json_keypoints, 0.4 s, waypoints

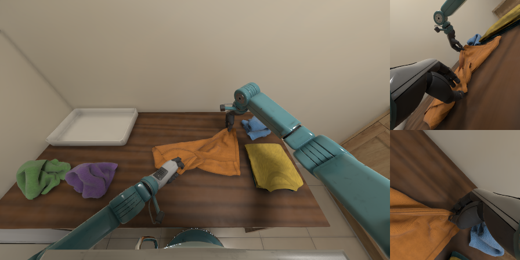R 583 -173 865, -37 0 -93, 93 0 -37, 0, tips 17 44 122, 22 57 125, 4 53 124. L 378 69 835, 40 -26 -88, -74 48 -48, 21, tips 15 -29 124, 21 -65 126, 4 -65 126. Base. Head 0 49. Camera 149 0 1354, 66 0 -75, 0 -100 0
{"right": {"points": [627.3, -173.5, 976.4, 573.6, -173.3, 868.6, 592.2, -173.3, 861.2], "thumb": [17.0, 44.2, 121.9], "index": [22.4, 57.2, 125.3], "middle": [4.2, 52.9, 124.0]}, "left": {"points": [330.4, 100.1, 940.2, 363.2, 78.8, 824.9, 393.4, 59.3, 844.4], "thumb": [15.2, -29.2, 124.3], "index": [21.4, -65.2, 125.7], "middle": [3.7, -65.1, 125.8]}, "base": [0.0, 0.0, 0.000], "head": [-0.001, 0.849]}

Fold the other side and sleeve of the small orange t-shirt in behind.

{"right": {"points": [627.4, -173.1, 975.9, 573.7, -173.0, 868.1, 592.3, -173.0, 860.7], "thumb": [19.8, 72.9, 105.6], "index": [19.1, 32.5, 113.1], "middle": [4.8, 43.1, 118.7]}, "left": {"points": [339.1, 94.7, 925.8, 372.0, 73.7, 810.5, 402.5, 53.9, 830.2], "thumb": [14.9, -28.7, 124.5], "index": [21.6, -65.9, 126.2], "middle": [3.6, -65.0, 125.9]}, "base": [-0.7, -0.1, 0.000], "head": [0.001, 0.850]}
